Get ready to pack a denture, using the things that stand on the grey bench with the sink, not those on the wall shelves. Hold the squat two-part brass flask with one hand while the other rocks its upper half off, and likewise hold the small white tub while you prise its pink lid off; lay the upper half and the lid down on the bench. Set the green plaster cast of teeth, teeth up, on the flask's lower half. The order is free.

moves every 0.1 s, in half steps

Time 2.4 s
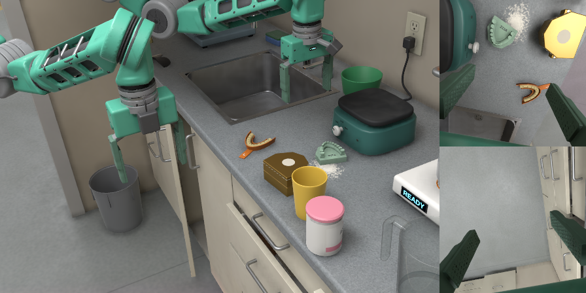C533 R459627433500600500591500541104e383590482 L541634511500600500409500459104e459591553

hold
B501499503
B505496509
B511491518
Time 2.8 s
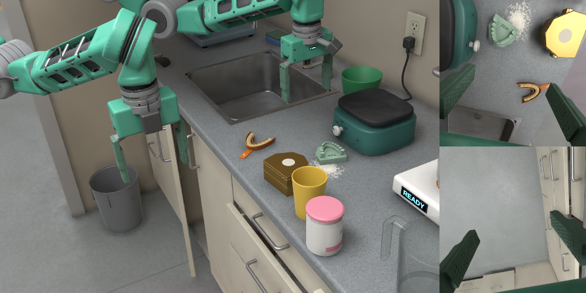C533 R460627432500600500590500543104e383590481 L541634512500600500410500457104e459591553

B517487528
B522484536
B526480545
B531477552
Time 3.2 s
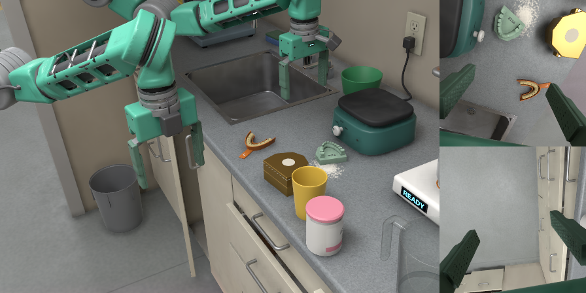C533 R469627428500600500585500553104e386590469 L540634517500600500415500447104e454591548

B536474559
B539471565
B542469571
B545468574
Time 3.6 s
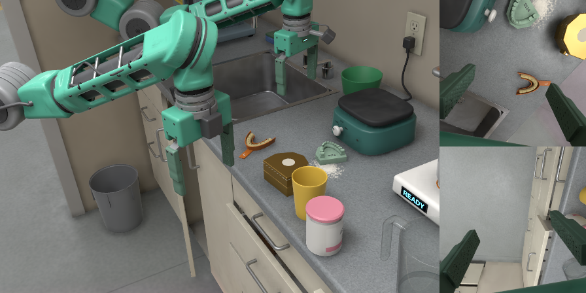C533 R485627424500600500572500569104e396590448 L537634525500600500428500431104e446591539

B547467577
B548467579
B549466581
B549466581
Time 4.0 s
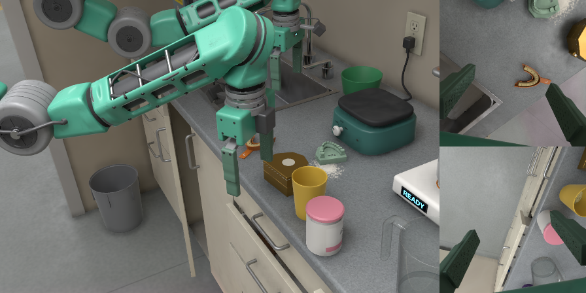C533 R506627423500600500553500585104e413590425 L531634534500600500447500415104e440591525

B549466580
B547467577
B545468575
B542470570
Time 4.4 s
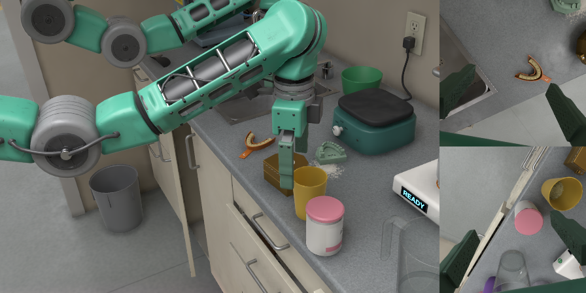C533 R525627427500600500532500595104e434590407 L524634541500600500468500405104e437591511

B539472566
B535474559
B531477552
B527480545
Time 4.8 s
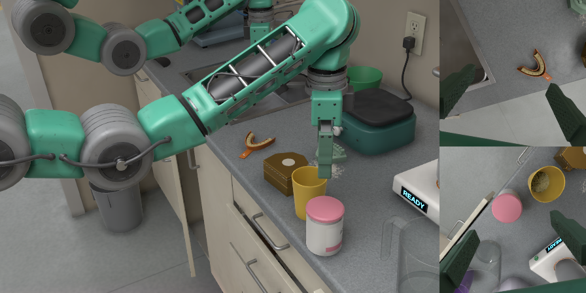C533 R539627433500600500515500599104e454590397 L518634545500600500485500401104e438591500

B522484537
B516488528
B511491519
B506495510
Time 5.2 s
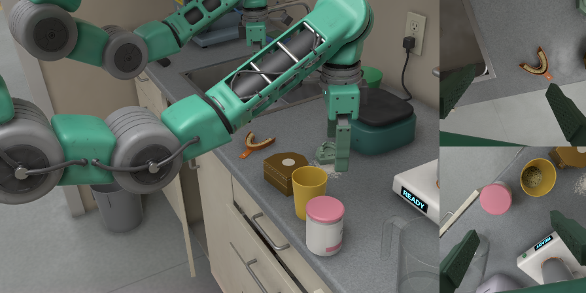C533 R544627436500600500507500600104e464590394 L515634546500600500493500400104e438591494

hold
hold
hold
hold
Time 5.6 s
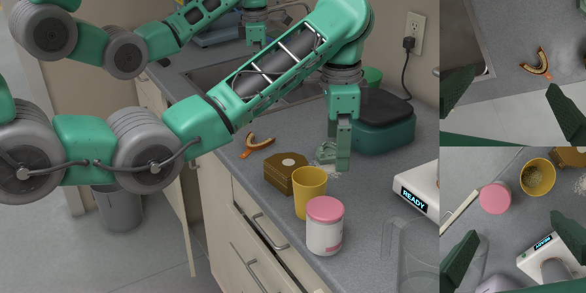C533 R544627436500600500507500600104e464590393 L515634546500600500493500400104e439591494

R497506490494496497482 L500500500500500500485
R494512480487490493500
R490520469479484491500
R492520459473480487500
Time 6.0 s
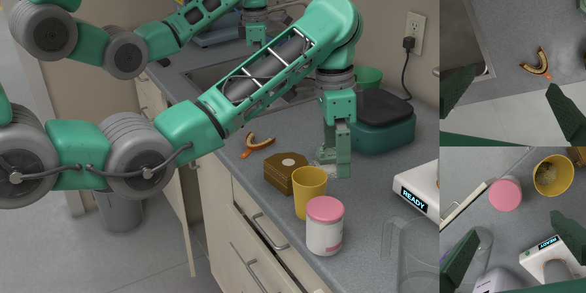C533 R543630432506599489499511599102e461592393 L515634546500600500493500400102e439591494

R488524456470478486500
R486520457470476486500
R486518457469476489500
R487514459469476489500
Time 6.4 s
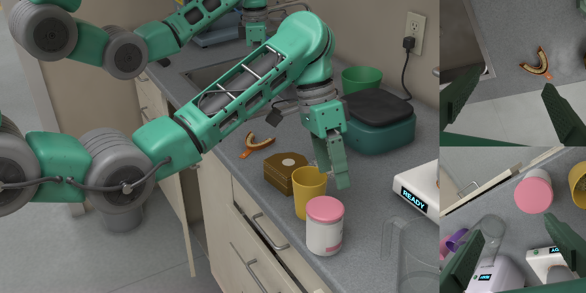C533 R540634422519594470484533593086e453597391 L515634546500600500493500400089e439591494

R486514460469476489500
R485512463468474492500
R486510465468474492500
R487508466468474492500
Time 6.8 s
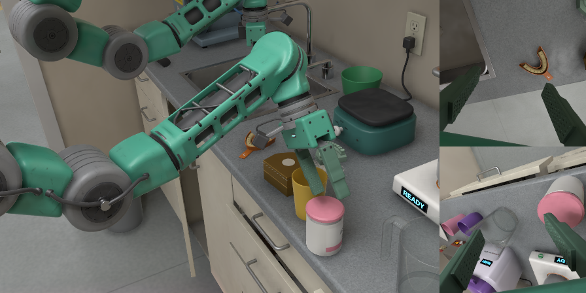C533 R537636415532583455470554579086e444601387 L515634546500600500493500400089e439591494

R486508469469474494500
R487506471469474494500
R488504473469474494500
R487504475470474495500
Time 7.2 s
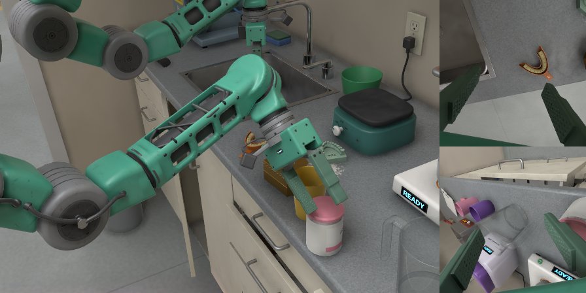C533 R535637409545570445460571558086e436604383 L515634546500600500493500400089e439591494

R487502480470474495500
R486502482470474495500
R487502484469474496500
R488502486470474498500
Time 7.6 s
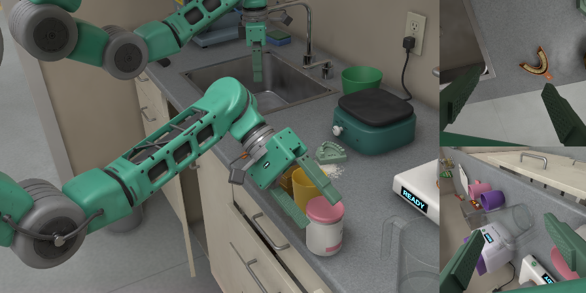C533 R532638405558556441453582532086e428607377 L515634546500600500493500400089e439591494

R489502488470474498500 L501500497
R488504490470474498500 L502500490500502500500
R487504493470474498500 L507502462500504500500
R488502495470474498500 L514504432500508500500
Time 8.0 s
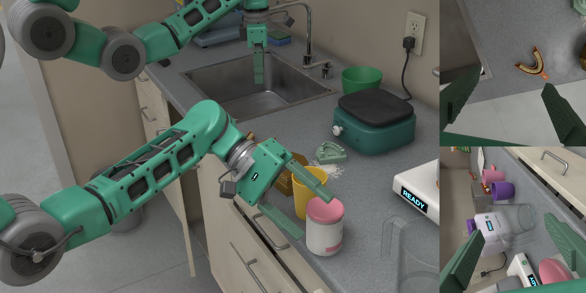C533 R529638403570542442450587504086e422608371 L516634541500600500491500400089e438591493

R489502497470474498500 L517506407500512500500
R488504499470474498500 L521504394500514500500
R489504501470474500500 L522504389500514500500
R490506503470474500500 L522506389500514500500
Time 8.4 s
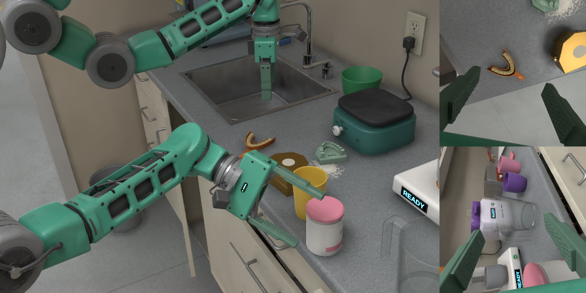C533 R527639403581530449453585475086e416608364 L520635519500600501481501402089e433593489

R490508507470474500500 L521506389498514501500e490502494
R489508508469474501500 L521506389497514499500e497500495
R490508510469472501500 L522504389497514499500e504502498
R489510513470472500500 L524506388500514500500e512504498
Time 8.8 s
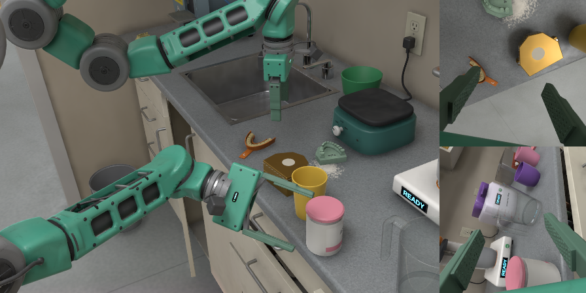C533 R524641405590520460460575448086e412607358 L525636495500600500471500404089e432594488

R490510515470474500500 L522504389500514500500
R491512516470474500500 L522504389497514499500
R491516516469474501500 L522504389497514499500
R491516516469474501500 L522504389497516499500
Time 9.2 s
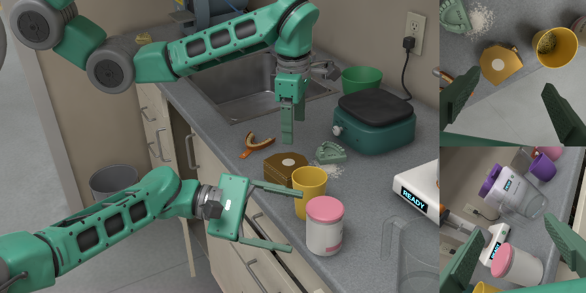C533 R522644409596512474472561426086e409606353 L529637471500600501461500408089e438595487

R492518518470474500500 L522504389500516500500
R491520521470472500500 L522506389500514500500
R491522521470472503500 L522504389497514499500e546496471
R491522521470474503500 L521504391497514499500e546492467
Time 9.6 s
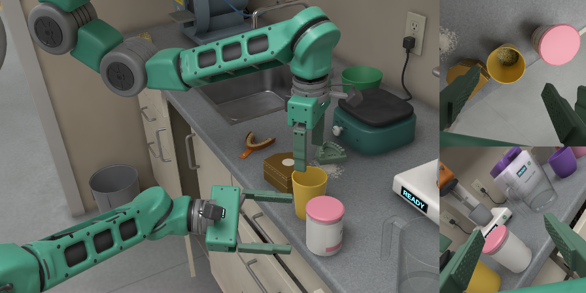C533 R520648413599509491488542410086e406605349 L534638447500600500451500413089e447595482

R492524523470474500500 L522504393499514498500e546490462
R492528523470474500500 L522504400500512500500
R492528523469472501500e487492493 L513502427498508501500
R493528524470472503500e486490496 L510500459497506499500
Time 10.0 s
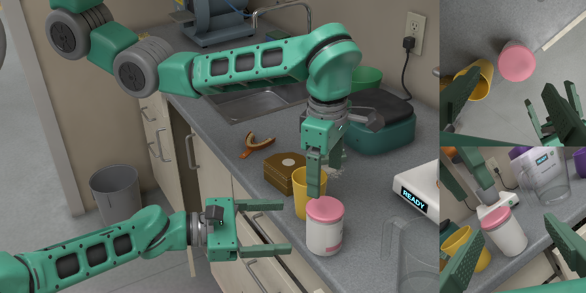C533 R519653418599509508506521402086e403604347 L538639429500600500445500417089e456593474

R491532525470474503500e487494498 L505502484
R492534523471474502500e488500499
R494528519478478501500e489500501
R496518514484484500500e492500502
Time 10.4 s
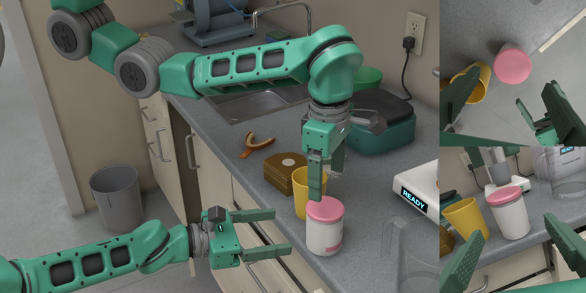C533 R517660422596513523523503403086e401604347 L538639428500600500444500417089e456592473

R498508508491492500500e496500502
R499504503e500500500
Re500500500
hold
R502500499
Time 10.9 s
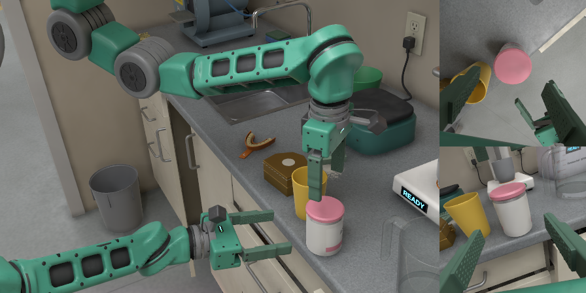C533 R517661423596514524525500403086e400604348 L538639428500600500444500417089e456592473

R508504502
R518510504
R534514509 L500502500
R548518513 L500506500
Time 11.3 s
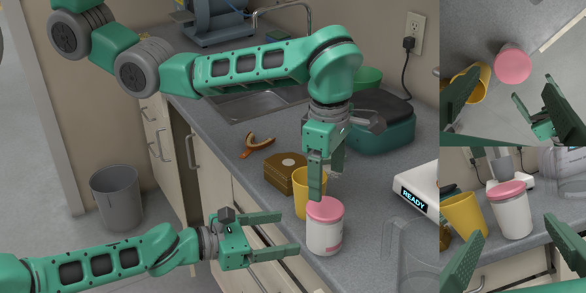C533 R522663424596514524525500403086e402606351 L538640428500600500444500417089e456593473

R560518516 L500516500
R565516515 L500530500
R562512515 L500548500
R555510514 L500558500
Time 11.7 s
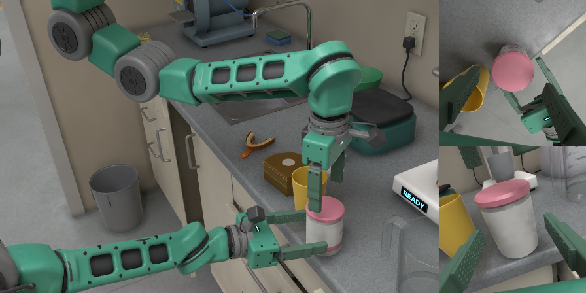C533 R535666427596514524525500403086e409610360 L538647428500600500444500417089e456595473

R544508511 L500554500
R532506508 L499544498
R521502505 L499528498
R511502503 L498514501
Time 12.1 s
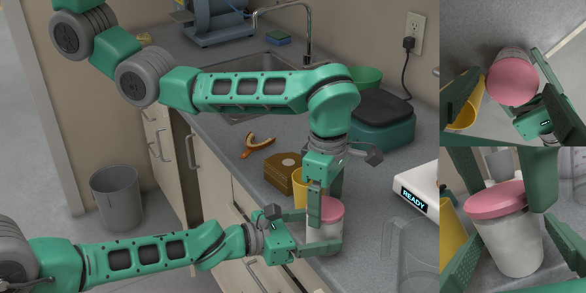C533 R542667429596514524525500403086e414612365 L538655428500600500444500417089e455598474

L500506500
hold
L500500500
R502500499500500500477 L500498500500500500476
L500500500
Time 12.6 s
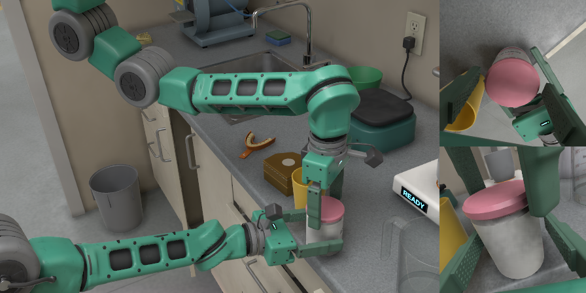C533 R542667429596514524525500403086e414612365 L538656428500600500444500417089e455598474

hold
hold
hold
hold
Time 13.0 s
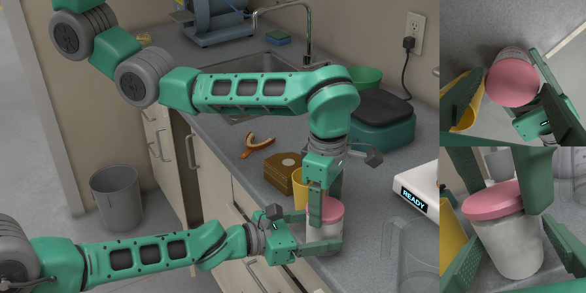C533 R542667429596514524525500403076e415612365 L538656428500600500444500417077e455598474

hold
hold
hold
L501500502502500499493
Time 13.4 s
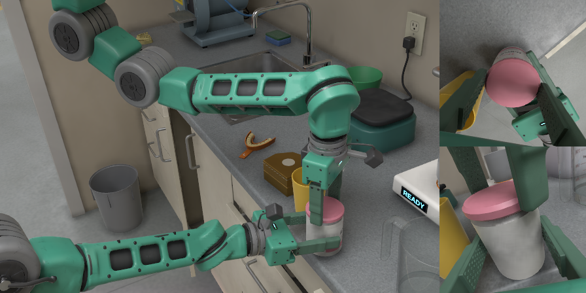C533 R542667429596514524525500403069e415612365 L538656428500600499444500417072e455598474

L501500502502500499504
hold
hold
hold
hold
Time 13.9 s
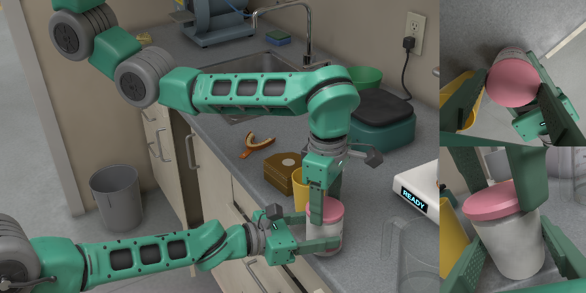C533 R542667429596514525525500403069e415612365 L538656428500600500444500417072e455598474

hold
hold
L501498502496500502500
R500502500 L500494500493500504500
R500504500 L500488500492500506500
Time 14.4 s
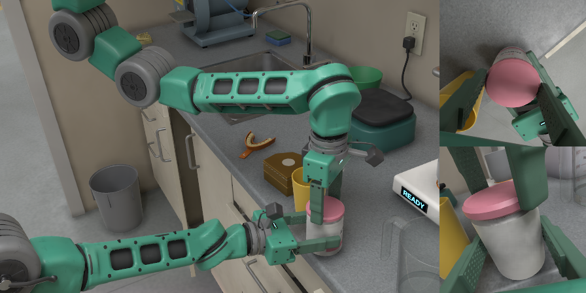C533 R542667429596514524525499403069e415612365 L538656428499600497444497417072e455598474

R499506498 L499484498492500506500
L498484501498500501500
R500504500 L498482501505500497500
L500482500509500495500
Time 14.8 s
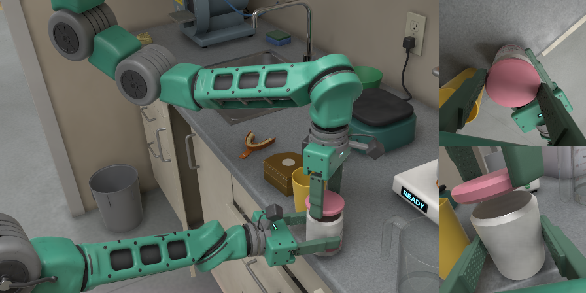C533 R542667429596513524525501403069e415612365 L538652428498600497444497417072e456597474

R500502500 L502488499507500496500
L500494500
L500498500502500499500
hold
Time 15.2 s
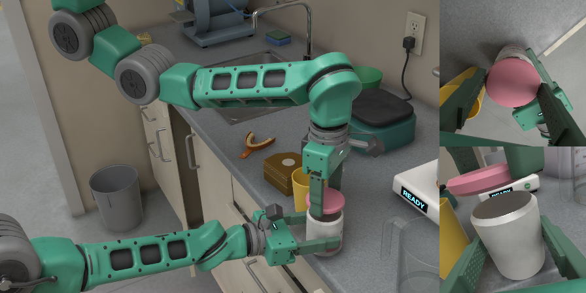C533 R542667429596514524525500403069e415612365 L538651428500600500444500417073e456596474

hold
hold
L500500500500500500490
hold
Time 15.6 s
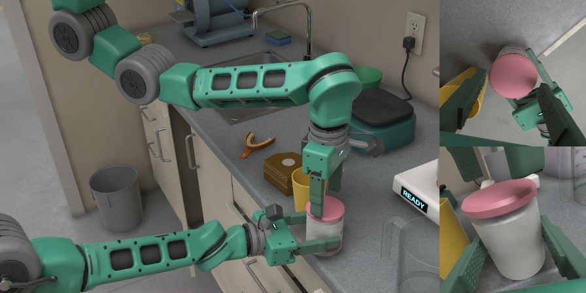C533 R542667429596514524525500403069e415612365 L538651428500600500444500417070e456596473

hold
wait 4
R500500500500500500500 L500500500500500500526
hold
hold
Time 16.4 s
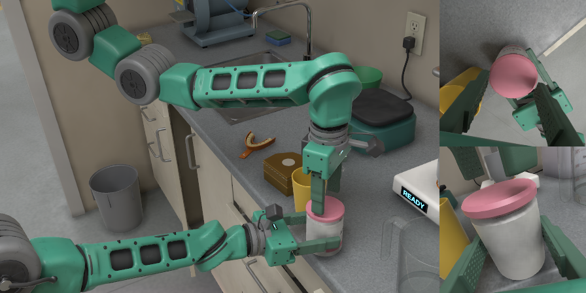C533 R542667429596514524525500403069e415612365 L538651428500600500444500417063e456596473

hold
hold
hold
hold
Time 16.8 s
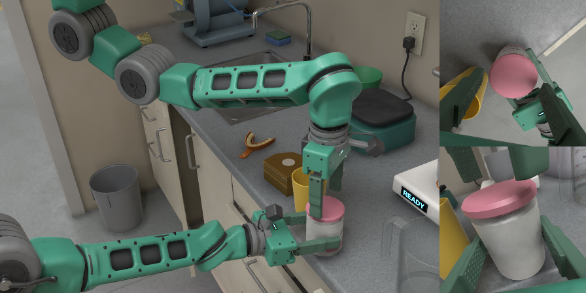C533 R542667429596513524525501403069e415612365 L538651428500600500444500417084e456596473

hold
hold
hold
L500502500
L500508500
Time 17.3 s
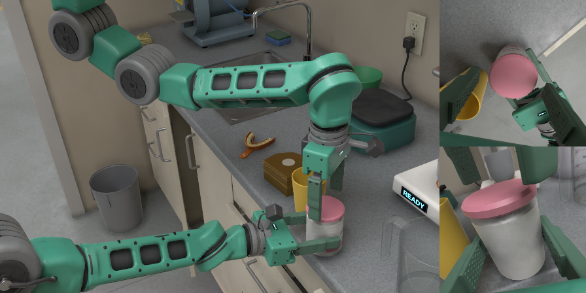C533 R542667429596513524525500403069e415612365 L538651428500600500444500417089e456596473

L499514498
L499520498
L497522499
L498518501
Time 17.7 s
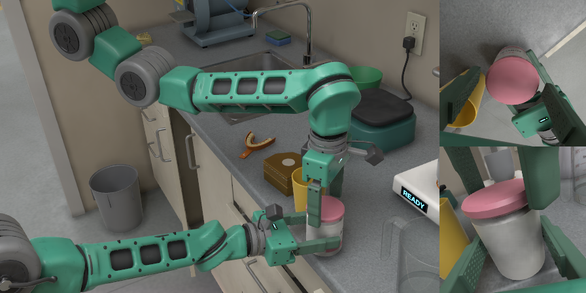C533 R542667429596513524525500403069e415612365 L538655428500600500444500417089e455597473

L500510500
hold
hold
L500500500500500500476
hold
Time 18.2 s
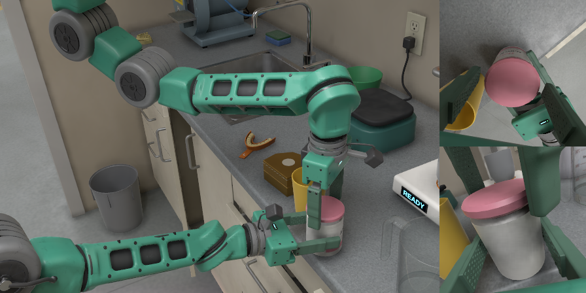C533 R542667429596514524525500403069e415612365 L538656428500600500444500417089e455598474

hold
hold
hold
hold
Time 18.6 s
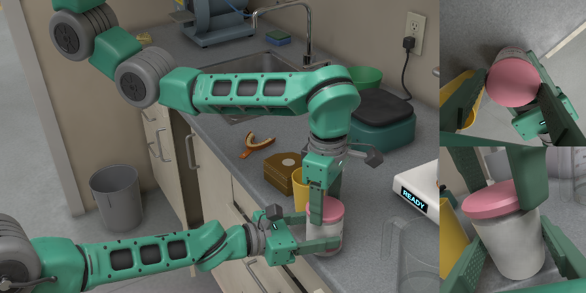C533 R542667429596514524525500403069e415612365 L538656428500600500444500417072e455598474

hold
hold
L500498500500500500493
L500494500500500500504
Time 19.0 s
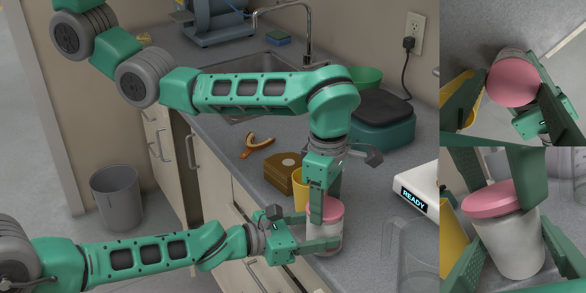C533 R542667429596514524525500403069e415612365 L538655428500600500444500417072e455598474

L500488500
L500482500
L500478500
L500480500
